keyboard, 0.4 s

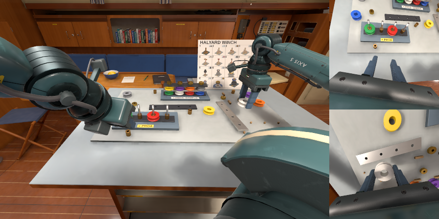R 322 275 472, 1 100 1, -2 -1 100, 48. L -110 231 282, 14 81 57, 97 0 -24, 38. Base. Head -40 33. Camera 368, 0 55 83, 100 0 0

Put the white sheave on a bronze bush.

R> a94 r11 s4 e10 x10
